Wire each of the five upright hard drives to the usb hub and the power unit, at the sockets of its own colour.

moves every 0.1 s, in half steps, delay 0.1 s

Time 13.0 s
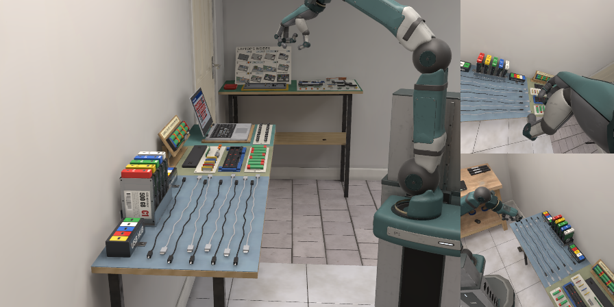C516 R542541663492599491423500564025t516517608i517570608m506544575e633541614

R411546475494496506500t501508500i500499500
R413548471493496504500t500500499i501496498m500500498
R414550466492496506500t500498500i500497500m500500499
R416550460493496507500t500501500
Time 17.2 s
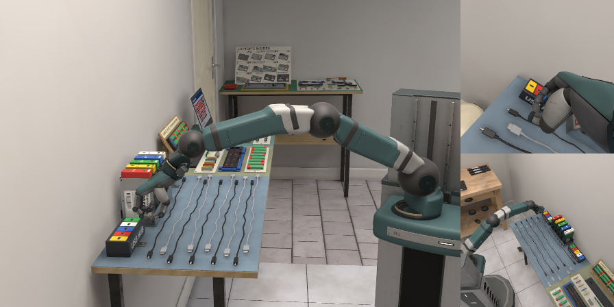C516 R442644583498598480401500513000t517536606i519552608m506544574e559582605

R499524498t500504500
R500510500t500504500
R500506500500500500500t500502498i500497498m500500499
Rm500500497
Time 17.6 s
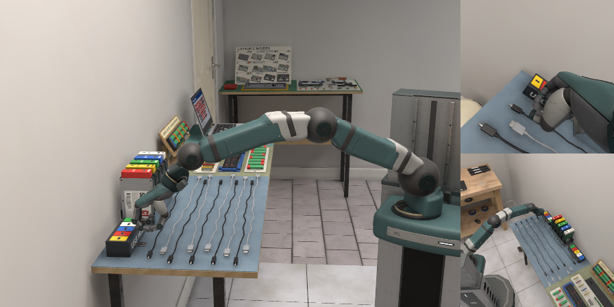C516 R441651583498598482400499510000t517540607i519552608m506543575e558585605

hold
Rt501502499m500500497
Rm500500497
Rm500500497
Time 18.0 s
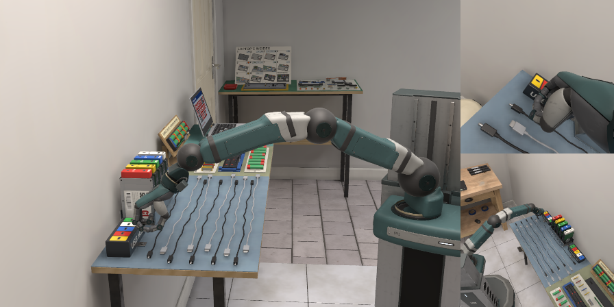C516 R441651583498598482400500510000t518540606i519551607m506544571e557585605

hold
hold
R500510500500498500500m500500499
R500522500503498501500
R500536500502496499500t500501499
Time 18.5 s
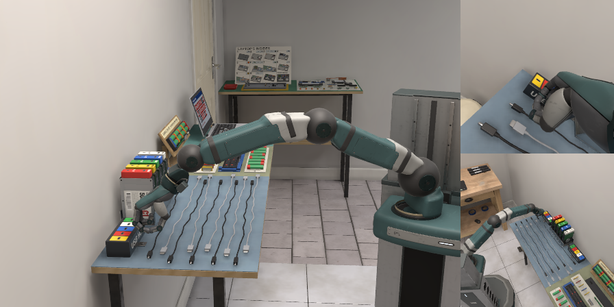C516 R441653583498598483400499509000t518540606i519551607m506544569e557585605

R502544499503496498500
R500540500i500499499
R500532500
R501526502
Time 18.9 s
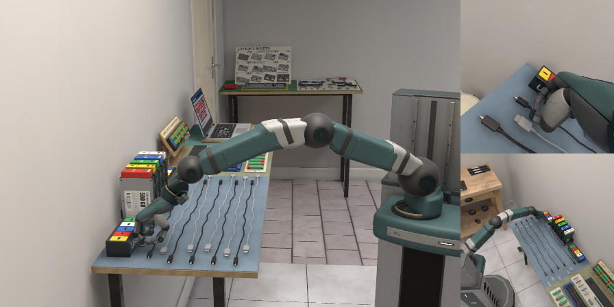C516 R441661583499599484400500507000t518539606i519551607m506544568e556588605

R502522499
R499512488500498500500
R498504479500496500500
R498502475500496500500t500502499i500498499
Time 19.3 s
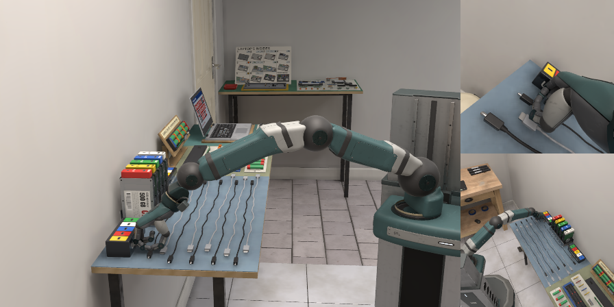C516 R441665582499599484400500506000t517539605i519551607m506544568e555590604

R498502472500496500500t501505498i501495498m500500499
R497502471500496500500m500500497
R498502472500496500500
R498502475500496500500m500500497
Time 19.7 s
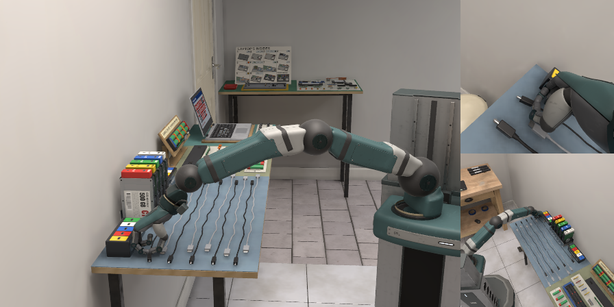C516 R440665576499599484400500503000t517539605i520550607m507544566e554592602

R499502477
R499502484500498500500t501502499i500500499m500500501
Rt500497500i499506500m500500506
R499502498t500493501i498511501m500500509
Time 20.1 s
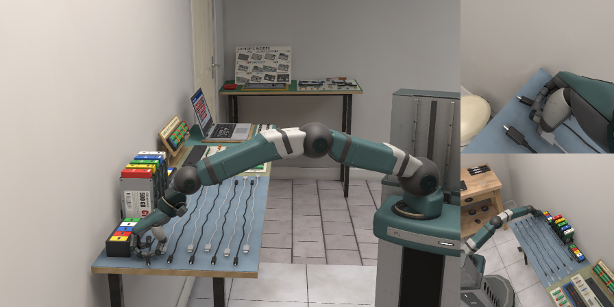C516 R440665572500599484400500501000t517540605i520551607m507544565e554594600

R499502498
R500504500t501493502m500500504
R500508500t501496501
R498508501t501497501
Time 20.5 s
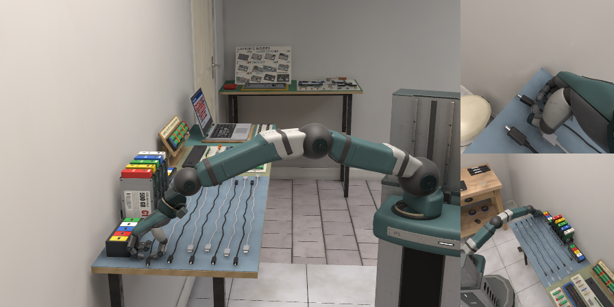C516 R440666572500599484400500501005t517532606i518561608m507544574e554594600

R500508500t500499500
Rt500501500
hold
Rt500505500i501495500
hold
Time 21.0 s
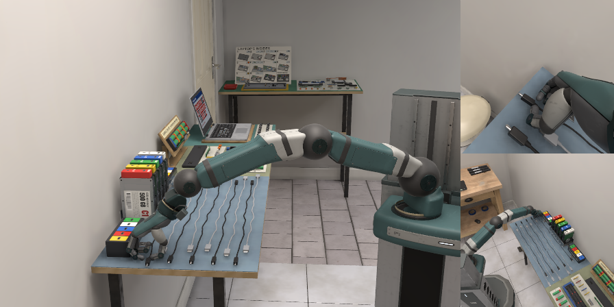C516 R440667572500599484400500501006t518532606i518561608m507543574e554595600

Ri501495500
Ri500495500
Rt499502500i500495500
Ri500495500
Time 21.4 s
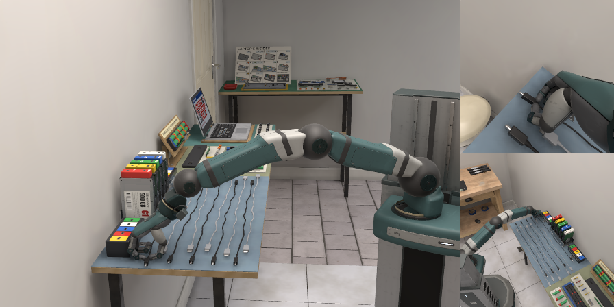C516 R440667572500599484400500501000t518535606i519556608m507543574e554595600

Rt500499499i500499499
Rt500503498i501496498m500500498
R501506502t500505497i501495497m500500497
Rm500500497
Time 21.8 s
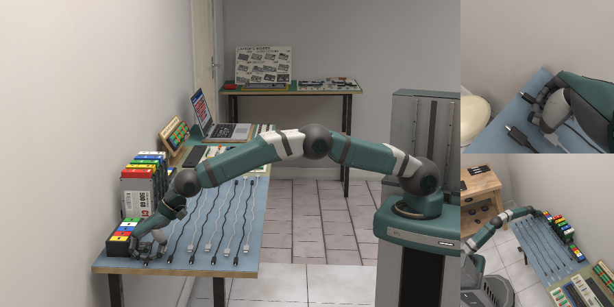C516 R440667572500599484400500501000t518535606i519554608m507543573e554595600

Rm500500497
Rm500500497
Rm500500497
R500500500t501506497i501494497m500500497
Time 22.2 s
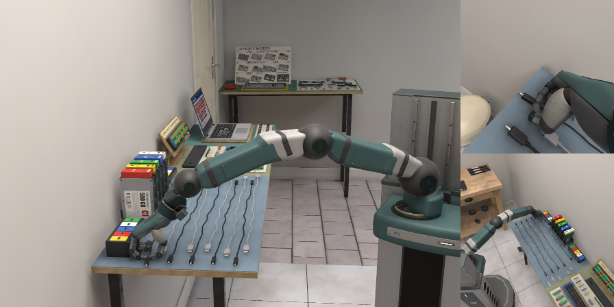C516 R440667572500599484400500501000t518536605i519553607m507544569e554595600

R500488500t502514493i503488492m500500497
R501472502t503521487i505481486
R503454512501500502500t503522485i505480484m500501497
R507442524503498505500t503522485
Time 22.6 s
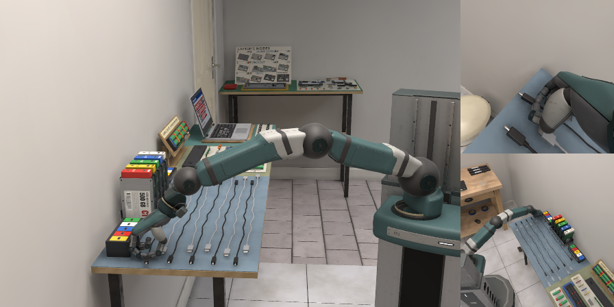C516 R440664572500599484400500501000t518538605i519552607m507544566e554594600

R513440549508494509500t503521486i505481486
R520442573514490514500t503519488i504483488
R524444585519486518500t502517490i503485490
R525444587522486519500t502515491i503486491m500500501
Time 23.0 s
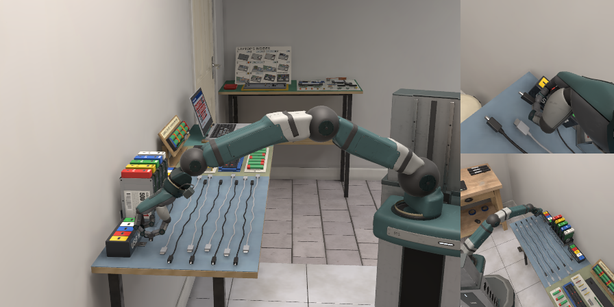C516 R443652582493599490400493497000t518538606i519551607m507545564e560581605

R526444589525486519500t501513493i502488493
R526446589526486521500t501510495i502491494m500500502
R524448585528486520500t501508496i501492495
R521452582529488519500t501509496
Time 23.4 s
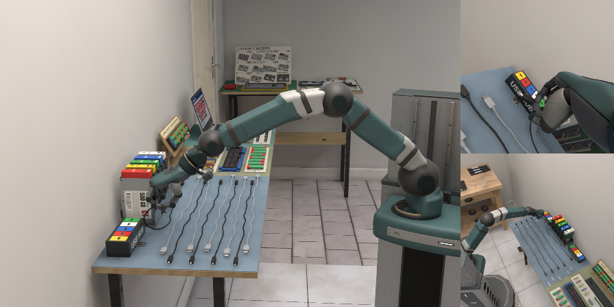C516 R448639602478597507404479484000t517538606i519551608m507545565e570567611

R522454579531488518500
R522454576531490518500t501506497i498495497
R520456576533490517500t501504498i496497498m500499501
R520458576534492515500
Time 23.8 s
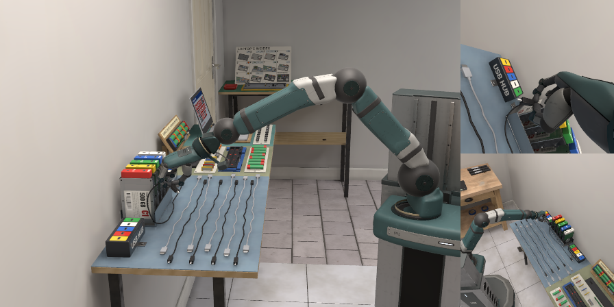C516 R452629619463589526409471469000t516538606i523551608m507545566e580559616

R520458573534494515500t502504498i499495497m500499503
R520458573534494515500
R520458573535496513500t502505498
R519460574535498513500t502506497m499500500
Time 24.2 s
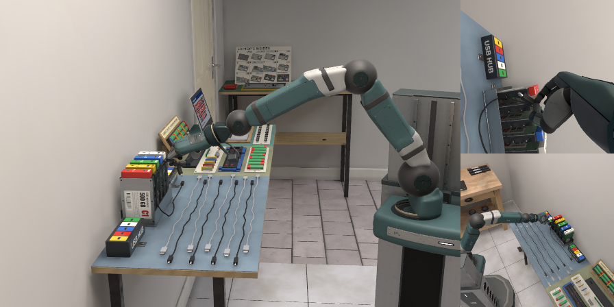C516 R456619636451575545415470456000t516537607i519552608m507543568e587554620

R517460575535498513500t502507497i502493496
R514458575537500512500
R504460577536502510500t502508496i501492495m500501498
R490462579536502510500
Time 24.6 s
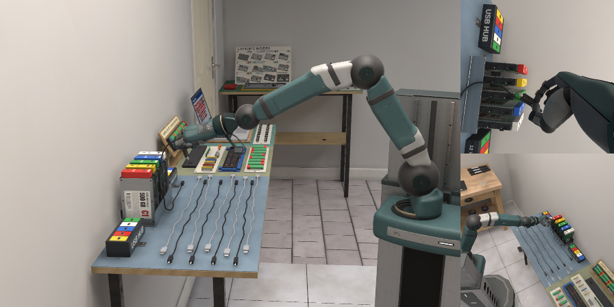C516 R459609652444556561418475448000t517537607i522551608m506543568e592551622

R468468574537502509500t501507496i498494496
R448476569537500509500t501505497i497496497
R424486556537498509500m500500502
R411496543537498509500i499495497
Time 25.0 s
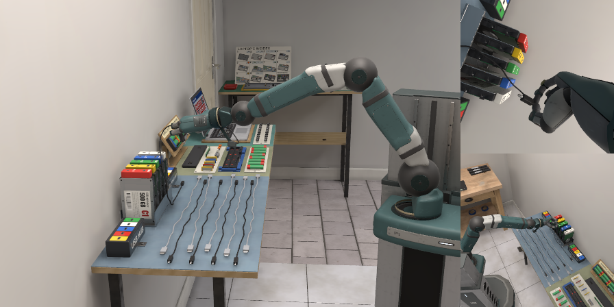C516 R452601668441533574419485443000t517537607i521551608m506544567e587555627

R409504532532498508500t502506497i501494496
R416506525526498507500
R430508518517498503500t502507497i502493496
R446510512t501508496i501492495
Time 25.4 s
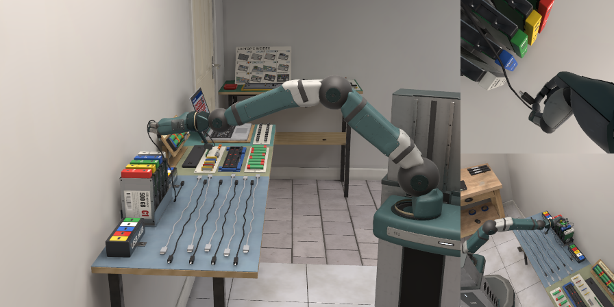C516 R434600677439512579421495439000t517537607i519552608m506544568e571569631

R461510507501500502500
R472510505t501509495
R482506502t502510495
R490504499t502509495m500500499
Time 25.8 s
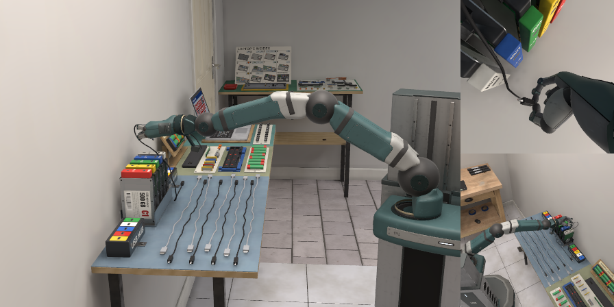C516 R424602680439509579421496439000t516538607i524550608m506544569e563579634

R494500499t503507496i496495497m500500498
Rt503508496i496495496
Ri497493495
Rt503509495i500491494m500500499
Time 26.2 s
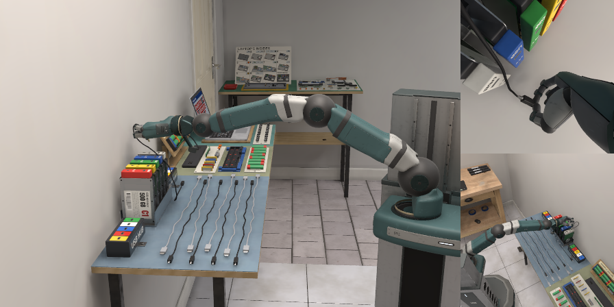C516 R423603680439509579421496439000t516538607i521551608m506544567e562581634

hold
Rt503510494i501490493m500500498
hold
Rt503512494i502489493
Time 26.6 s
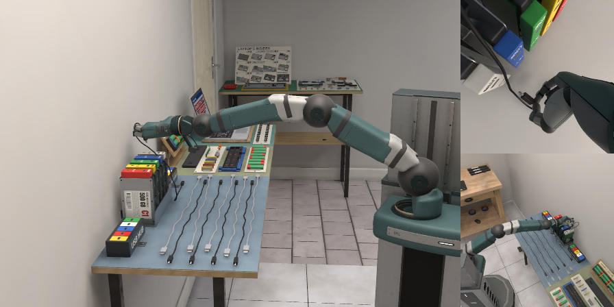C516 R423603680439509579421496439000t516538607i520551608m506544566e562581634

hold
Rt503512493i503488492m500501498
hold
R500502500501500502500
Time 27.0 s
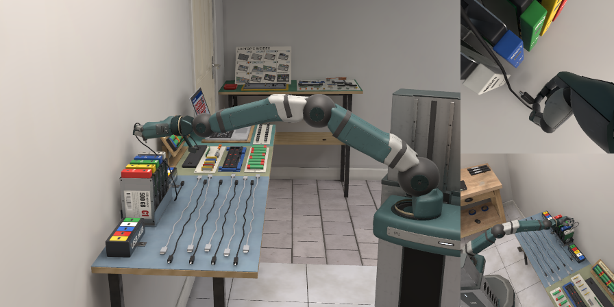C516 R423603680439509579421496439000t516538607i519551609m506545564e562581634

R502504499502500503500
R502506499503500505500
R501504497504500507500
R499508498506500508500
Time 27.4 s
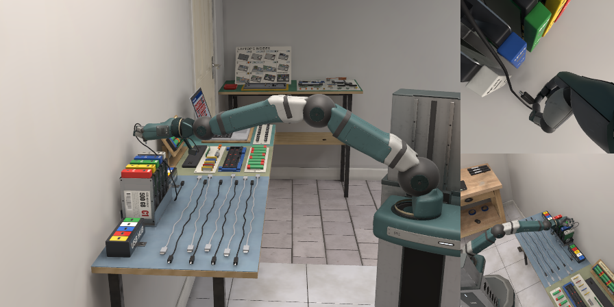C516 R423603680439506579421495439000t516538607i519551609m506545563e562581634

R499512498508500512500
R502514499510500515500
R502514499511500517500
R501514497510500515500
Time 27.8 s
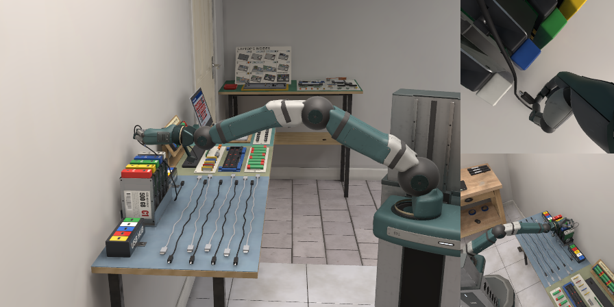C516 R423605679439495579422491438000t516538607i519551609m506545563e561583634

R499514498510500515500
R499512498510500515500
R502514499508500512500
R502512499506500508500
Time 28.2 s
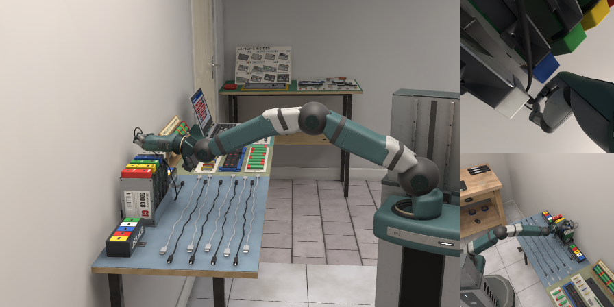C516 R423608679440483578423487438000t516538607i519551609m506545563e558587634

R500512500
R500512500500500500500
R500510500499500498500
R500510500496500498500
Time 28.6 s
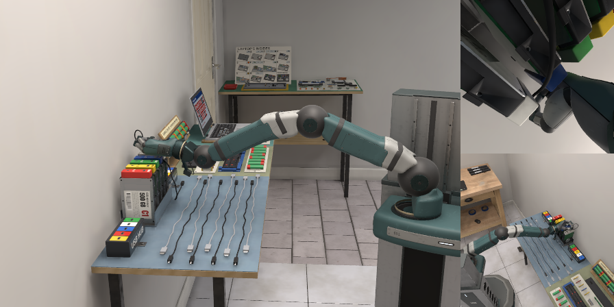C516 R423610679441480578423486438000t516538607i519551609m506545563e557589635

R500514500495498496500t503515491i503486490
R500516500494500494500t504517489i504484488
R500518500t504519487i504482485
R498522501498500497500t505521485i505480483
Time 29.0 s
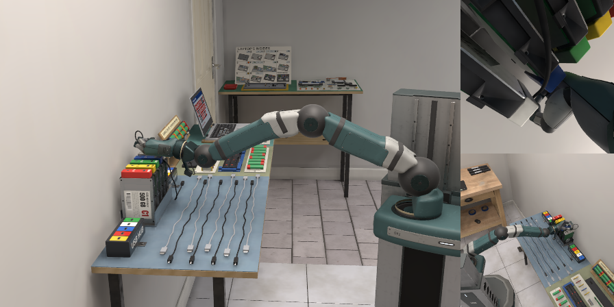C516 R423611679440484578423486438000t516538607i519551609m506545563e557589635

R497526499t505523483i505479481
R497526499t506524482i506478480
R499526498
R499530498i506477480
